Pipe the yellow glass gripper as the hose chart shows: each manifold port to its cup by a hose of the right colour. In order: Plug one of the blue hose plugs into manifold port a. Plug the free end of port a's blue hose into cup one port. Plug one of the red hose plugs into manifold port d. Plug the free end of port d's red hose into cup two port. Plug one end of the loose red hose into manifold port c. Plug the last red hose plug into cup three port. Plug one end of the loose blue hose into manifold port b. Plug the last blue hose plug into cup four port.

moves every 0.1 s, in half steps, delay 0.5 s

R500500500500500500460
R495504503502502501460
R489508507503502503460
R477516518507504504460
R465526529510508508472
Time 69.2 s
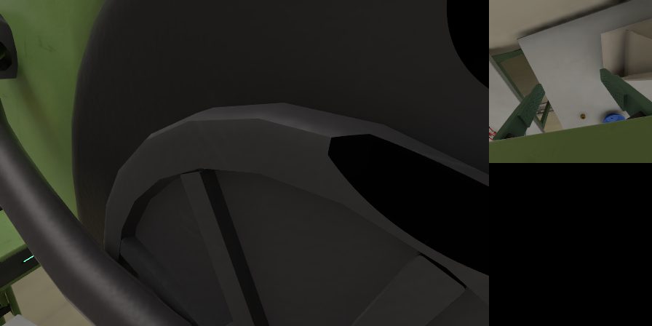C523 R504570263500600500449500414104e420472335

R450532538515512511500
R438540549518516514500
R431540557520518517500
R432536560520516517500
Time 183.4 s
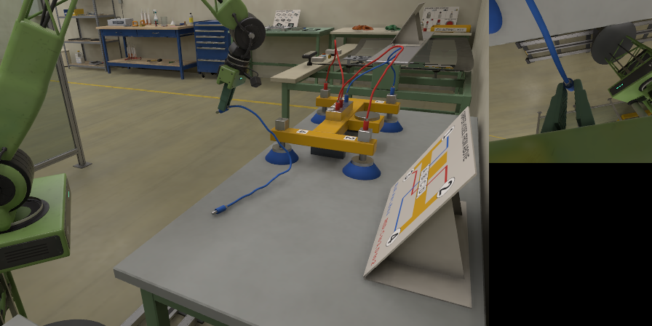C523 R479580528466594509462495408014e421442489

R543504516490496492500
R563506527487496489500
R579506534484496484500
R592506541483496482500
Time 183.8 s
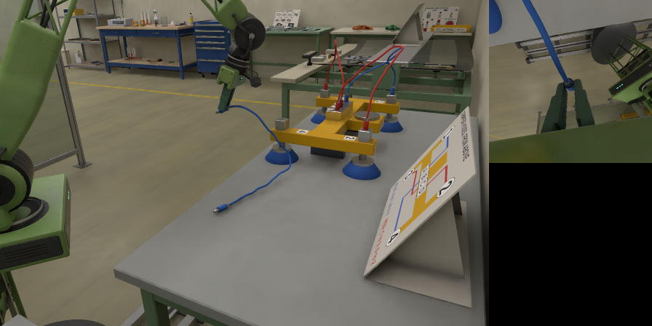C523 R480580528467594508462495408014e422443489

R594504546483496480500
R595504550484496478500
R595502552485498476500
R592500553485498476500
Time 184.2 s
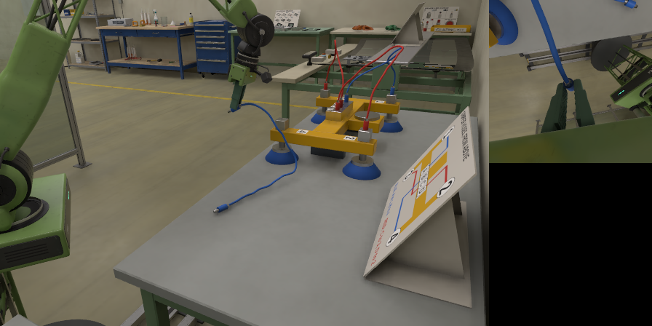C523 R493581533474597498464489407014e428447496

R591498557485498474500
R590498561488498473500
R587496562490500473500
R586494564490500473500
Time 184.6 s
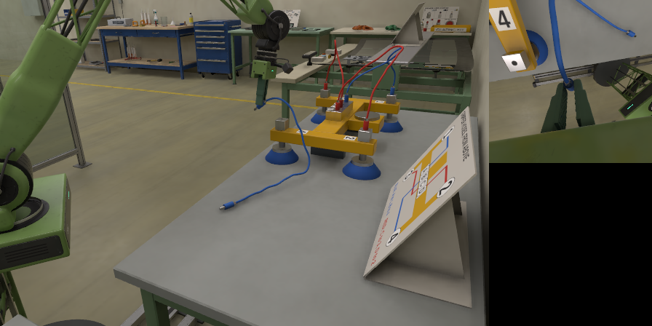C523 R511581543487598487465483408014e434453504

R584492565490500472500
R583492569490500472500
R582490571493500470500
R581492575495500469500
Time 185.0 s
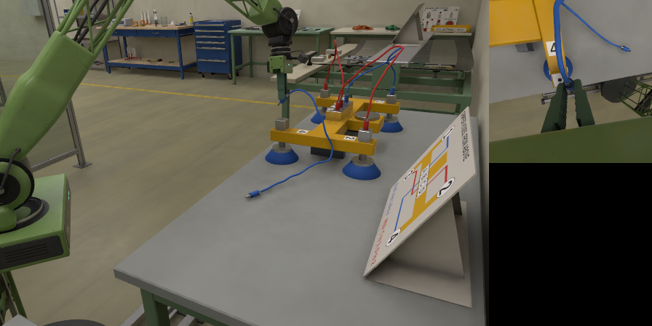C523 R531581556505597477462481410014e441462515

R577490574495500469500
R578494576495500469500
R581498575497502470500
R583504569499502470500
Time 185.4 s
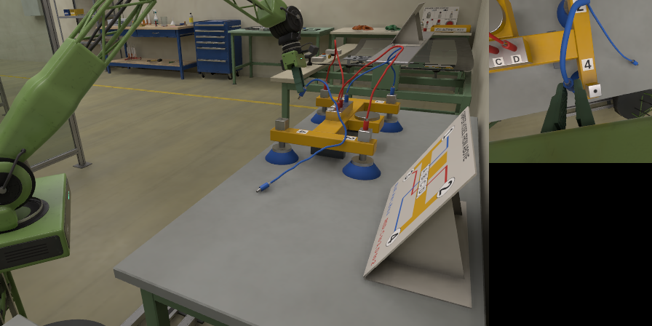C523 R552579572526592470457483411014e448476530

R584514559499502470500
R584524546500500473500
R577536523500500481500
R563538502500500487500
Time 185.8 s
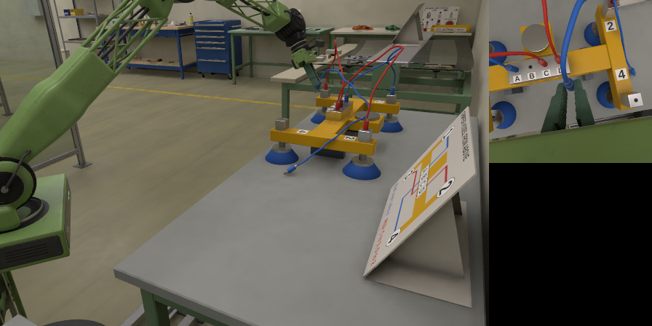C523 R567578587542584467453489412014e452486539

R542530493
R523518493
R509510497
R503504499
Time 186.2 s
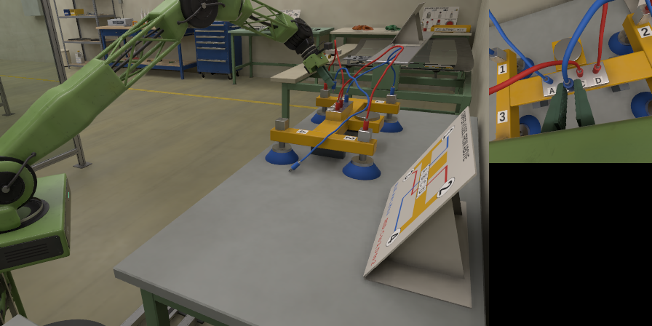C523 R585582599557575466451498413014e460503550

hold
hold
hold
hold
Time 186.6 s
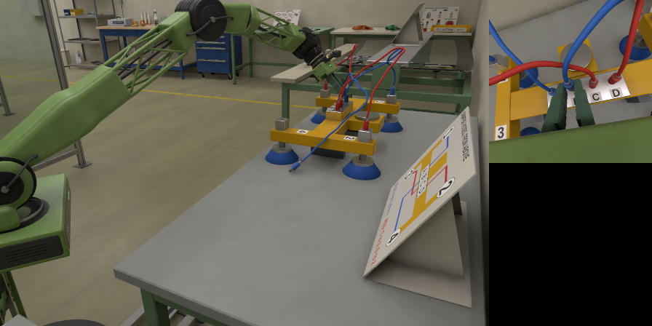C523 R593588598560573466450500413014e466513551

R499500497
hold
R501500498
hold
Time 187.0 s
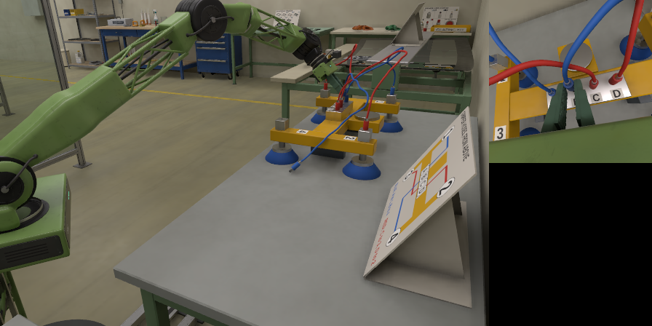C523 R593588598560573466450500413014e466513551

hold
hold
hold
hold
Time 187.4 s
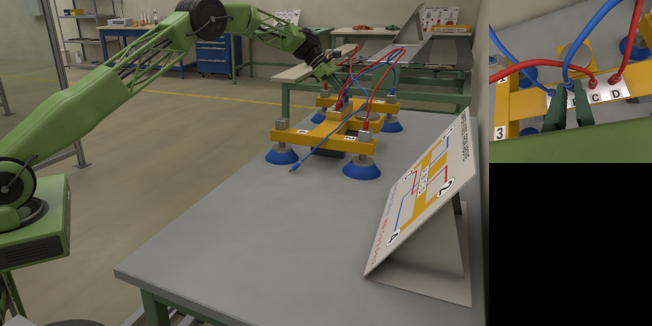C523 R593587597560573466450500413014e466513551

hold
hold
hold
hold
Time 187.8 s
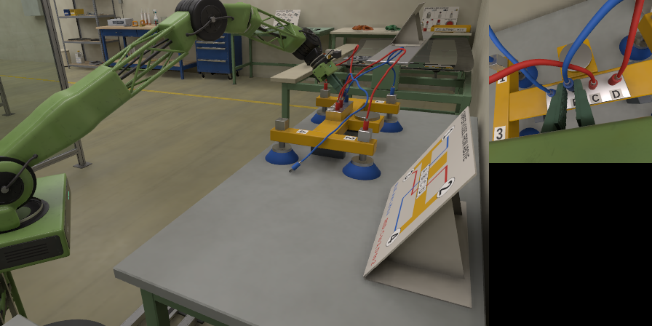C523 R593588597560573466450500413014e466513550

hold
R500508500499500497500
R500516500
R499518502
R500514500
R500514500
R500514500
R500516500
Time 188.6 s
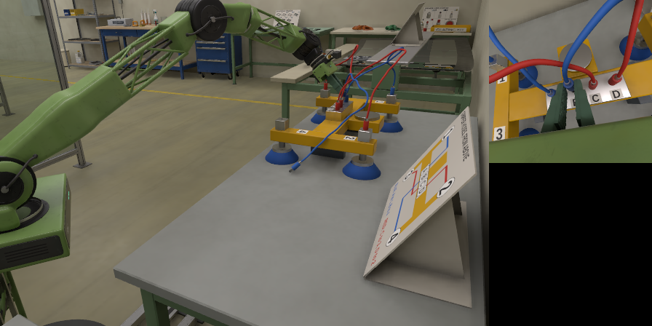C523 R593588597560572466450500413014e466513551

R500520500
R501526498
R501528498
R501526498
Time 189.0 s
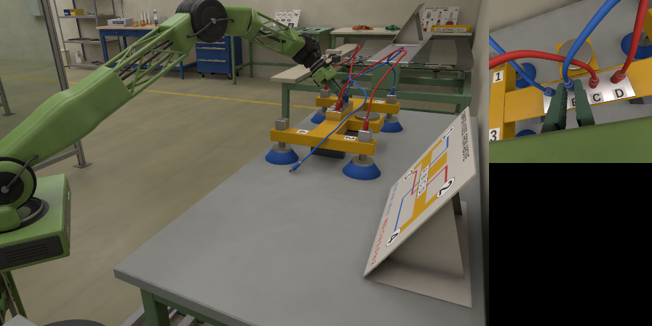C523 R593592597561572466450500413014e467514551

R501530498
R501526498
hold
R501516498
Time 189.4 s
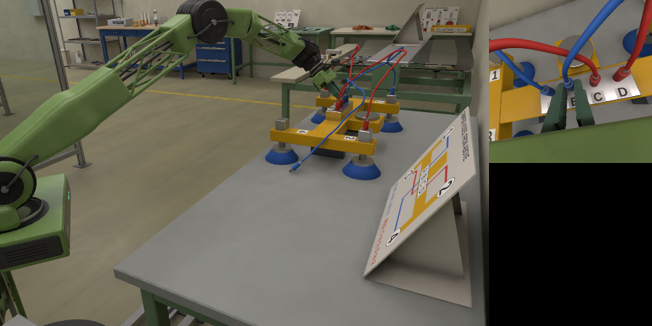C523 R593594597561571466451501413014e467515552

R501508498
R501504498
R501500498
R501498498
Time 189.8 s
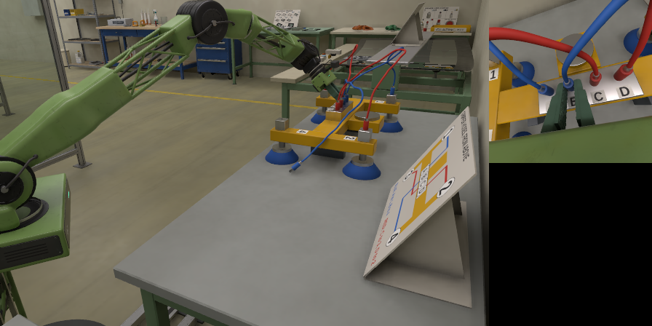C523 R593596597562571466451501413014e467516552

hold
hold
R499498497500500500514
hold
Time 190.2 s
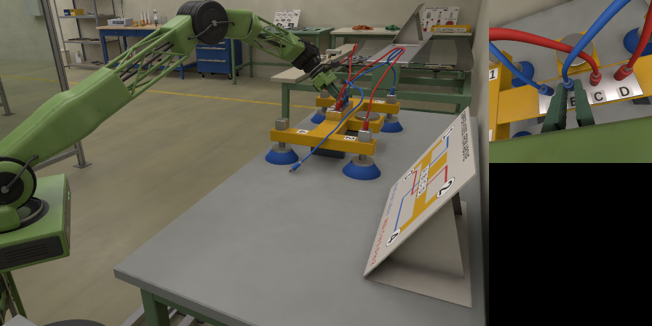C523 R593596597561571466451500413014e467516552

hold
hold
hold
hold
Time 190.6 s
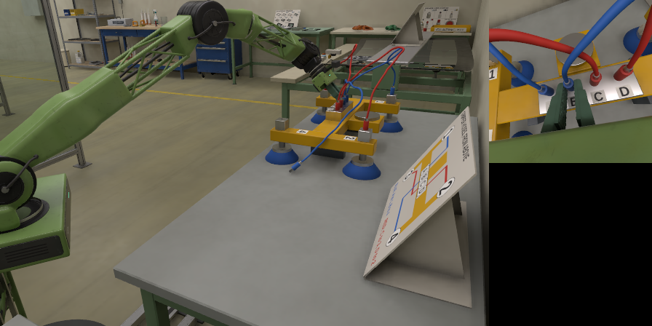C523 R593596597561572466451500413014e467516552

R494494504
R486484510
R473468518
R463458524
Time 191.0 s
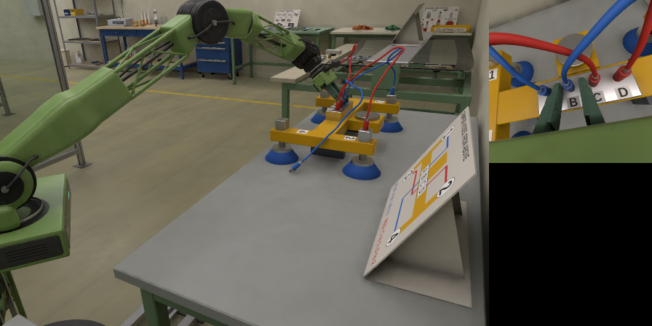C523 R593595597561572466451500413028e467515551

R462456519500498500500
R468464508501496504500
R471478491501490511500
R474484477501484515536
R474490462504480520500
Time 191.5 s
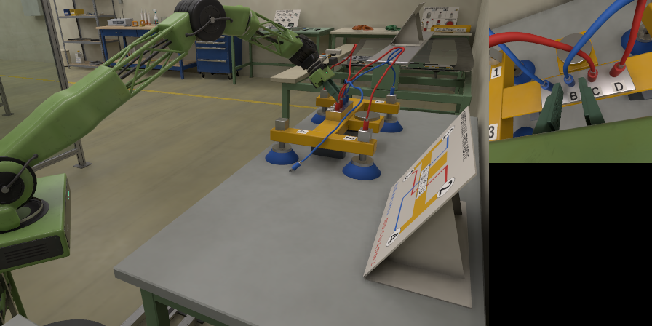C523 R588591600561572466451500413028e463510553

R474494451505476523500
R472496443506472521500
R470498438508472521500
R471504427506474525500
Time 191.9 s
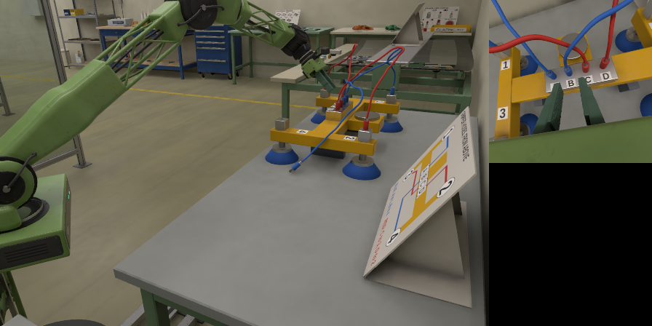C523 R581584600559575470456498410029e458500549

R470506419505474525500
R469510414505472523500
R468510412505472523500
R469512410505474523500
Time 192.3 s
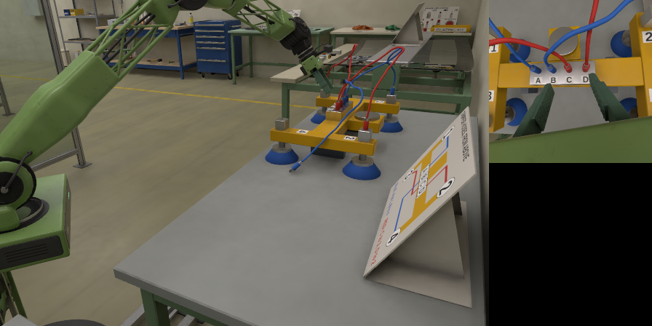C523 R575583589551584483475496403064e455485535

R466514411507474523500
R466516411507472523500
R467516414508472521500
R465516419508472521500
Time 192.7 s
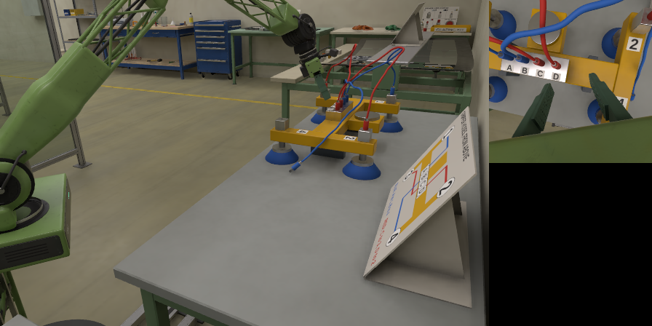C523 R569584574540591495493497400064e454477523

R466516424508470521500
R466520430508470521500
R469522435508472521500
R466522443508472521500
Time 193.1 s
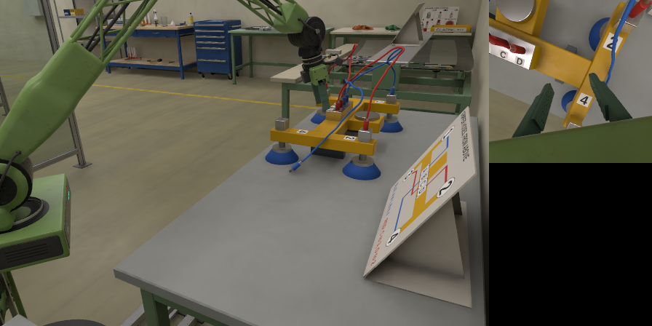C523 R562587554525597506515502401064e454470508

R466524449506472521500
R468530456508474520500
R469538467509476518500
R471550480508482513500
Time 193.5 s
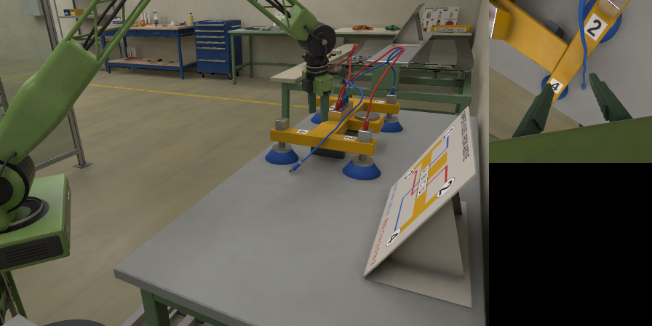C523 R553591535505599516538513408064e458468493

R473556493507488511500
R484546499
R491528503
R494512504
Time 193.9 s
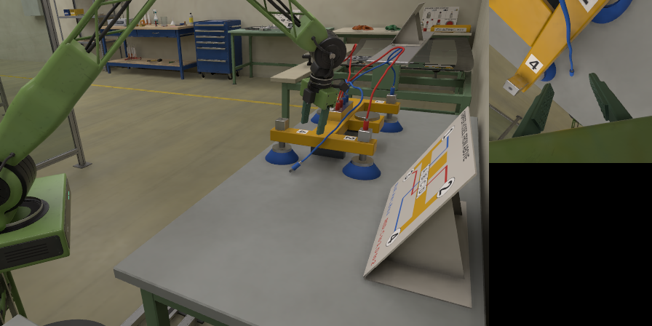C523 R547596525489597521551524418064e462470488

hold
hold
R500500500
R500502500500498500467
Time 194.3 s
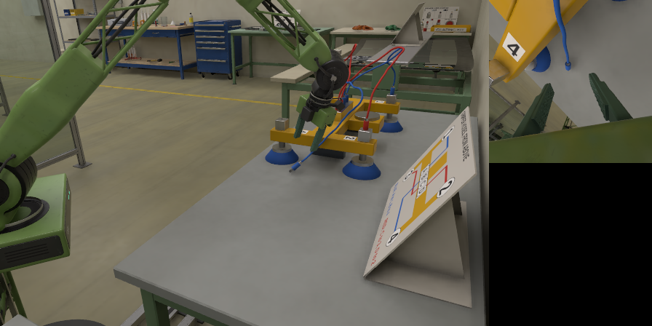C523 R541607523479595524557532424064e467475487

R498504499502500501500
R496508501504502501500
R492518504508502502500
R489528507511504504500
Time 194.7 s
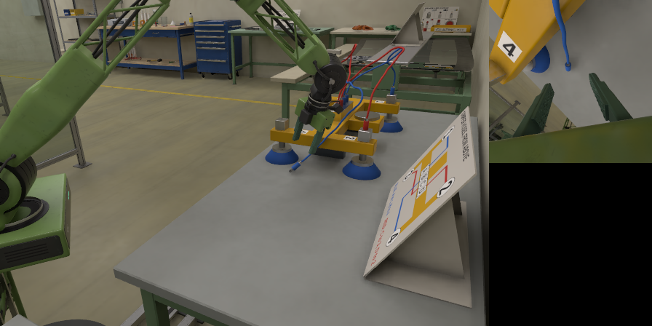C523 R541608523479595524557532424064e467475487

R488540511515508505500
R485550514517508506500
R486558518515508505500
R489558522513508504500
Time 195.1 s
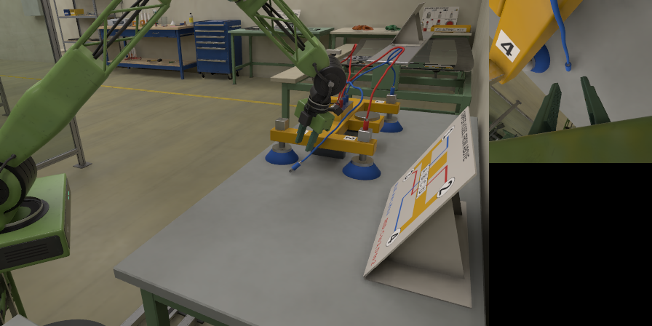C523 R540611523478594527556535425031e468476486

R493546523510506503500
R494538517
R496524513
R499514508
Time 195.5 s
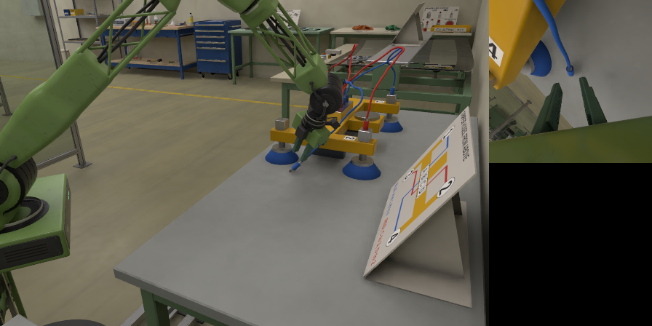C523 R537620526477590538551544426031e472480485

R499506504
hold
hold
hold
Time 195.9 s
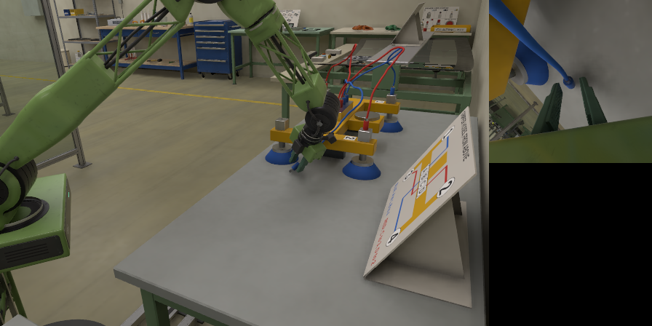C523 R536630531476587543548549427031e478487487

R500500500500502500469
hold
hold
hold
hold
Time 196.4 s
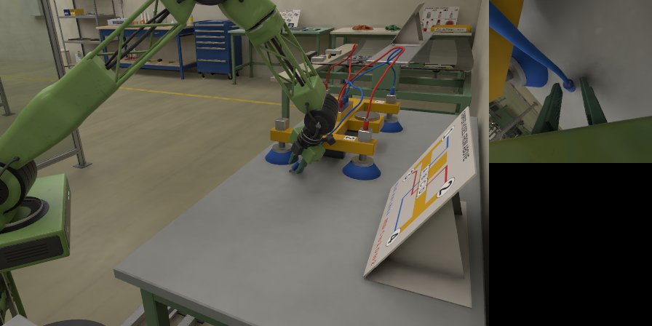C523 R535631531476587543548549427031e478487487

hold
hold
hold
R502490501
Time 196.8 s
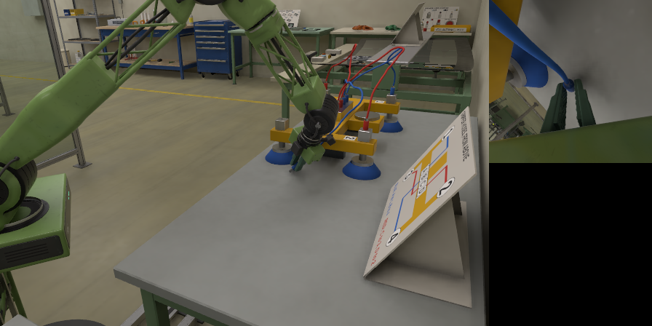C523 R535631531477587544547549427015e478487487

R503476503501500498500
R502454507502502494500
R500434513503504490500
R497420522506508481500
R497418528509512473500
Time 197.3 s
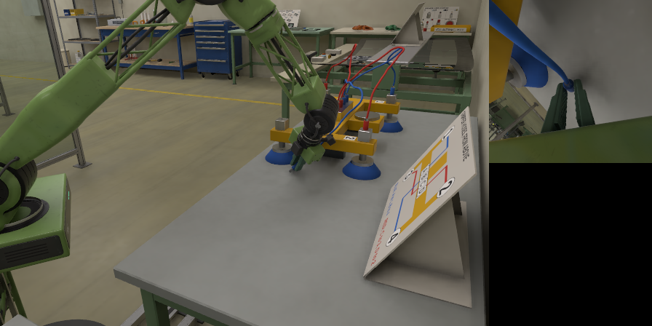C523 R536630531477587544547549427014e477487487

R494426523507516471500
R494440517506518470500
R492452506501518471500
R487458494495520471500
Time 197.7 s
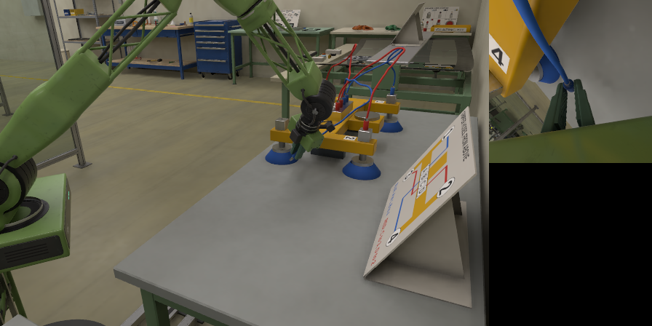C523 R536617534486587547549547427014e468476487

R482464486490522473500
R478468482487522475500
R478470482484522478500
R477470486482524479500
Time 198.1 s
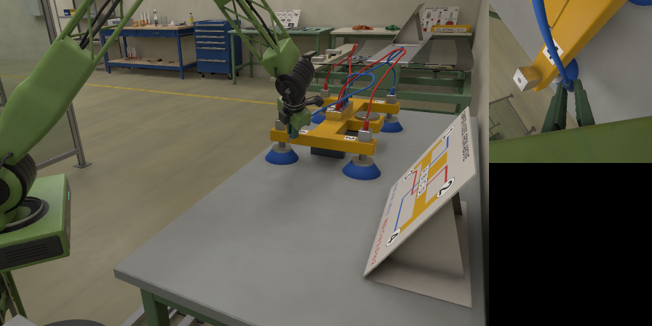C523 R534603538512586550549539422014e453462486

R480470502481522481500
R484470516482520484500
R494472530486516485500
R501476540492512487500
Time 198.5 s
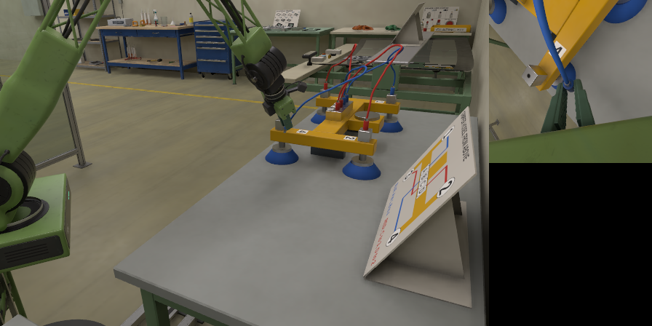C523 R530595534536585538541523412014e438451488

R507480544496508488500
R510476558497508484500
R514474578498512480500
R514488580500510481500
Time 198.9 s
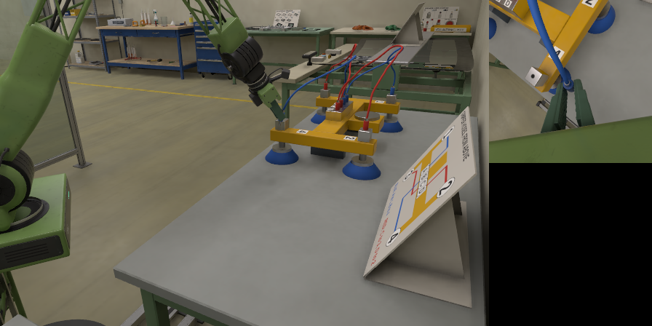C523 R527588537551583521529506404014e427446494

R513508563501508484500
R512520540501504490500
R508522521
R505516504501500498500
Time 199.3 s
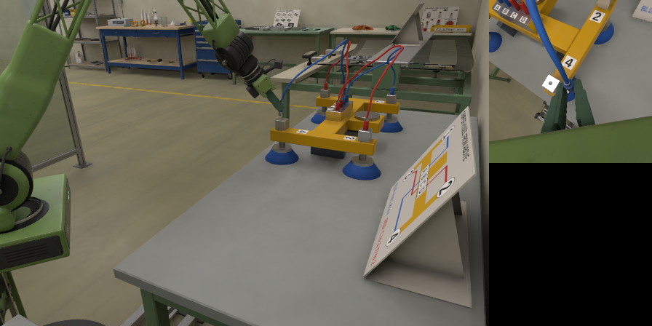C523 R528584547560578515523501403014e425447500

R502508501
hold
hold
hold
